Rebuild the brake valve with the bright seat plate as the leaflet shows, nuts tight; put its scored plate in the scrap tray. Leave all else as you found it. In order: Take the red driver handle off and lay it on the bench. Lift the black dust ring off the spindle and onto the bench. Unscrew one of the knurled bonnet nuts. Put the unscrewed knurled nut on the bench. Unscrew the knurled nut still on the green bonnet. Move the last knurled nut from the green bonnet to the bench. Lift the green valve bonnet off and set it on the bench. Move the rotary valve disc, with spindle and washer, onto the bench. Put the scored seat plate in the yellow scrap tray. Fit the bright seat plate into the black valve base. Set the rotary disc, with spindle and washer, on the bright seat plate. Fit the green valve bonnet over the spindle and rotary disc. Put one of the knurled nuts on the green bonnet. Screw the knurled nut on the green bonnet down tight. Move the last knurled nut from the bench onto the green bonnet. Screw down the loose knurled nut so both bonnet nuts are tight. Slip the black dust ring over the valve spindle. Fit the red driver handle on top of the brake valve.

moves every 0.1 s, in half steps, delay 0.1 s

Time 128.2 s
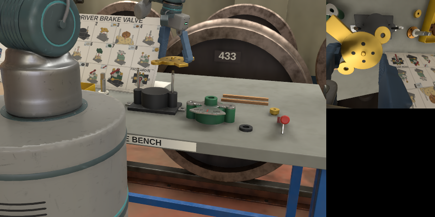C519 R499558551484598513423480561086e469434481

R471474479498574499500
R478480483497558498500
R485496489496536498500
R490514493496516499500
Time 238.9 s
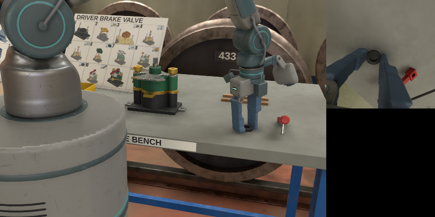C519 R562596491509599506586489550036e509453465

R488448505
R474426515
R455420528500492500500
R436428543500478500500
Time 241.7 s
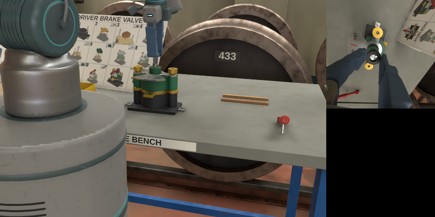C519 R495553539504599512528488595036e459425470

R495510493
R495514493
R497516497
R497522499
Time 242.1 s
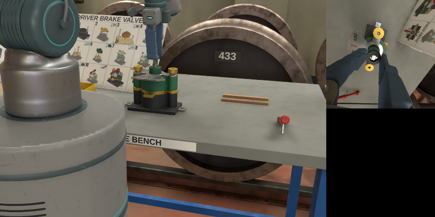C519 R495555539504599512528488595036e459425470

R497528499
R497526497
R497518497
R497508497
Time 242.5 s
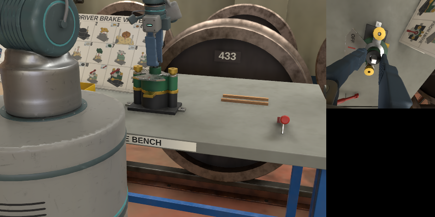C519 R495560539504599512528488595036e461427474

hold
hold
R497500499500500500515
hold
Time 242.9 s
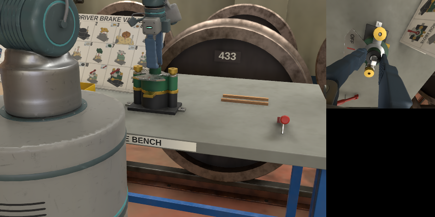C519 R494561539504599512528488595036e461427474

hold
hold
R499486498
R500468500
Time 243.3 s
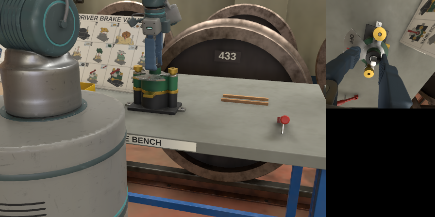C519 R494562539503599512528488595051e461428475

R500446500
R498428501
R503430497500498500489
R510452492501494502500
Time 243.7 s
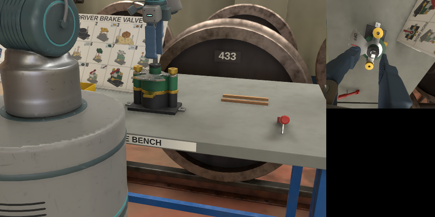C519 R495551539504599512528488595051e459424470

R531482481501484504500
R555506467500470506500
R576520455499458511500
R589526447498452511500
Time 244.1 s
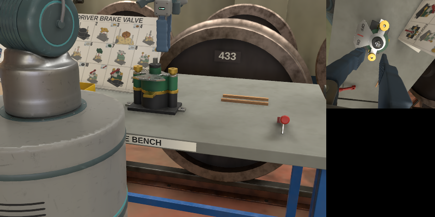C519 R501547536500599512518488598040e461423466

R595526442497448510500
R595528441497448510500
R595528442494448510500
R595528442493448509500
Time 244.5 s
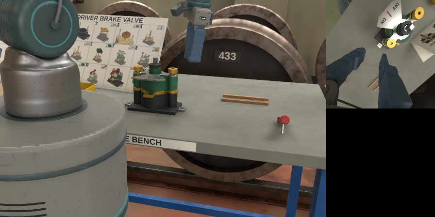C519 R522554524486599508480489597040e475429468

R594526442492448508500
R596526440491448508500
R597528440490448507500
R596528439490448506500
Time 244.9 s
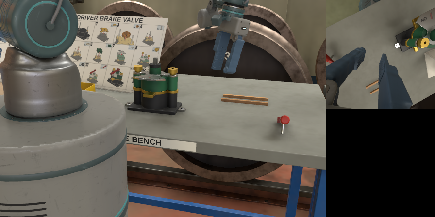C519 R542560512479598496446492584040e491439470

R597528440489448505500
R597526440489448504500
R598526442487448504500
R599526441487448503500
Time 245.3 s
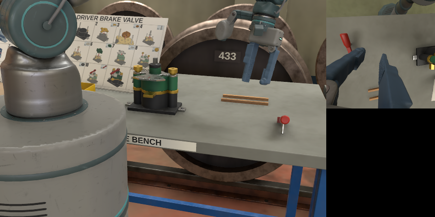C519 R562566501478596482420493560040e505452471

R590528448488452501500
R573530455490458499500
R548534471492470497500
R524538485
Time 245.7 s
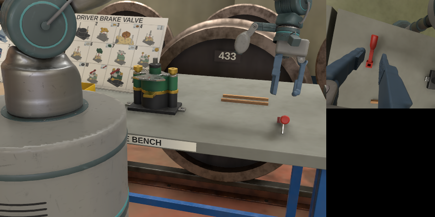C519 R579572491484594469406494532040e515465471

R509532495
hold
hold
hold
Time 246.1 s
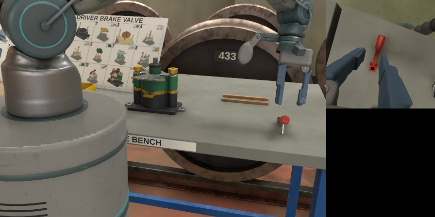C519 R582578490486593467404496529040e517470472

hold
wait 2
R498516499
R498536499
R496556499
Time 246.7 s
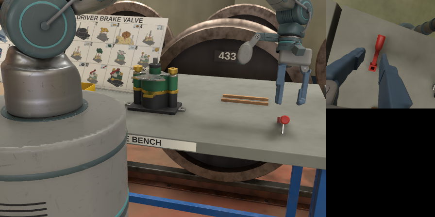C519 R581578490486593467404496529040e517471472

R498560499502500499500
R498552499
R501534496
R501514498
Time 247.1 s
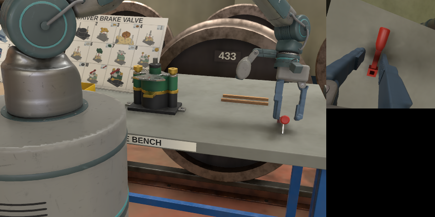C519 R581590490486594468404496529040e520477473

hold
hold
R498496499500500500460
hold
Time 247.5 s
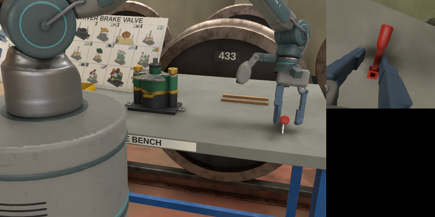C519 R582592490486594468404496529040e521479474

hold
hold
hold
hold
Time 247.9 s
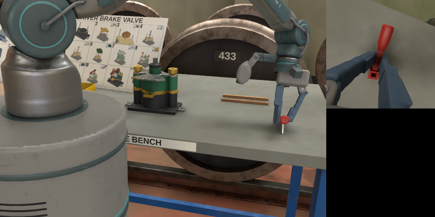C519 R582592490486594468404496529013e521479474

R498494499
R494478500
R488460502
R467448510504500499500
R443448518506500498500
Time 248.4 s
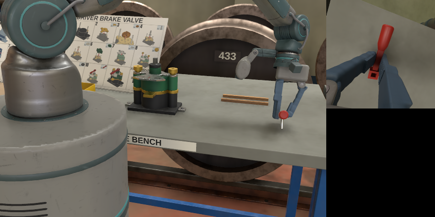C519 R580588490486594468404496529013e519476473

R420448527508500498500
R407450533510500497500
R402452536512500498500
R400452537510500499500
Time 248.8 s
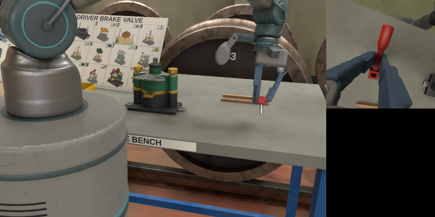C519 R565578496489596474404497529013e510460474

R400452536510500499500
R400452536510500499500
R402452536512502498500
R402452534510502499500
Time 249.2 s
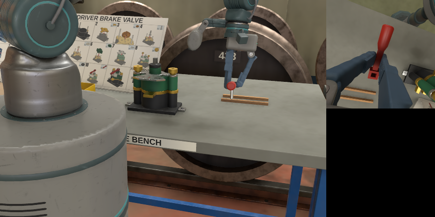C519 R545569504491598480404497528013e496445473

R400452535510500499500
R400452535510500499500
R400452537512500498500
R400452537510500499500
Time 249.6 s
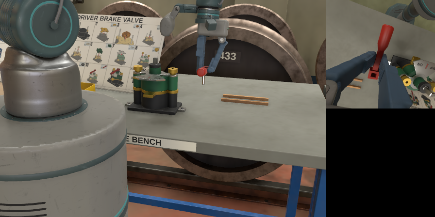C519 R528562510493599487404497528013e481434471

R400452537510500499500
R400452537510500499500
R402452536512500498500
R404454535512500498500
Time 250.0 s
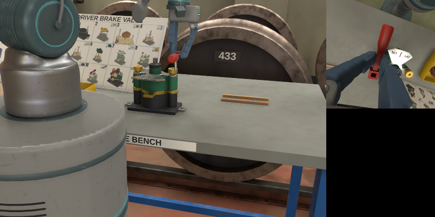C519 R506552518495600494404497528013e466425466

R415460530510500499500
R432470525508500500500
R455494516
R474518510
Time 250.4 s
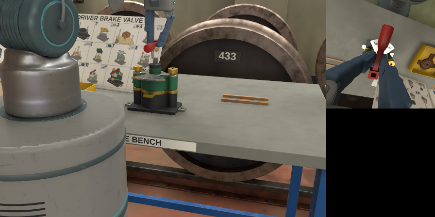C519 R490545524497600501404497528013e455420460

R489534504501500502500
R496536501
R499522496
hold
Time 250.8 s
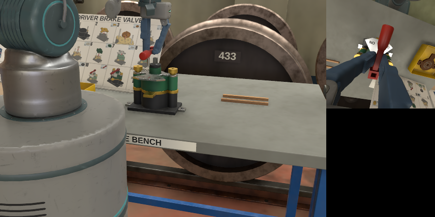C519 R488552525496600501404496528013e456422464

hold
R497496499
hold
hold
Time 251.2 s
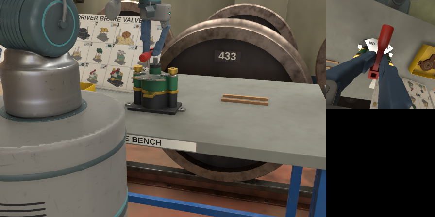C519 R488552525496600501404496528013e457422464

R499506498501502502500
R501514497501502504500
R501518497
R499516498
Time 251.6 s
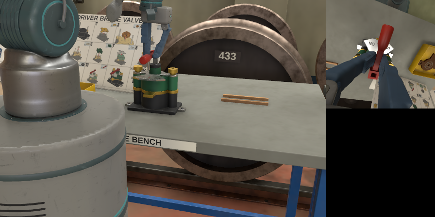C519 R489554525494600502404494529013e458423465

R497516497
R497516497
R497516499
R497514499
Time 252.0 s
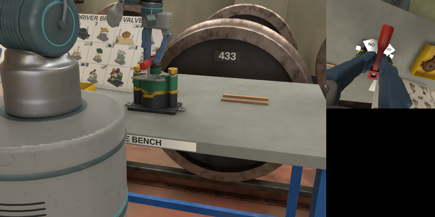C519 R489558525494600502404494529013e459424468

R497508497
hold
hold
hold
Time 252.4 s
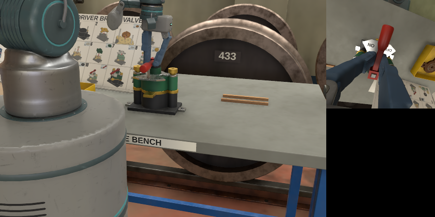C519 R488560525494600502404494529013e460425469

R499500498500500500514
hold
hold
hold
R497494499
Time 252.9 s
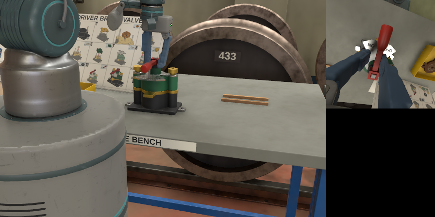C519 R489560525494600502404494529027e460425469

R496480499
R493460498500500500540
R494434494500500500540
R494416489500500500540
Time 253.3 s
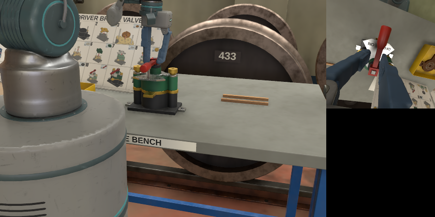C519 R488555525494600502404494529027e459423467

R493408477500500500540
R489412466500500500540
R489432466500500500523
R491452473
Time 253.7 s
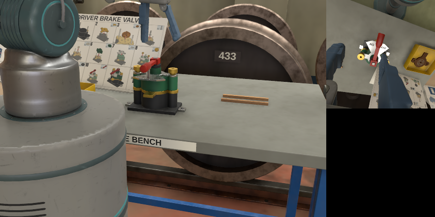C519 R487538520494600502404494529090e452418455

R493476485
hold
hold
hold
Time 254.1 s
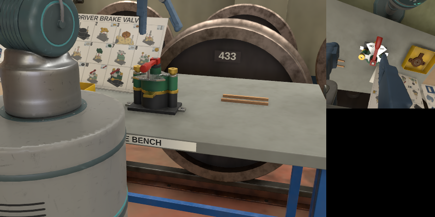C519 R486534518494600502404494529090e448416449

R499498498
hold
hold
hold
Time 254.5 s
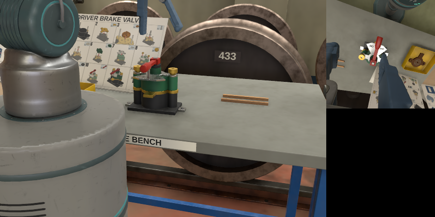C519 R486534518494600502404494529090e449416449

hold
hold
hold
hold
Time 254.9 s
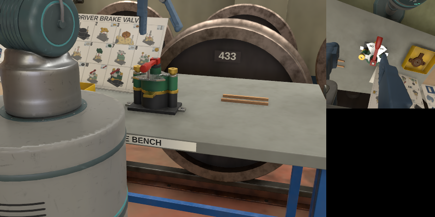C519 R486534518494600502404494529090e449416449

done
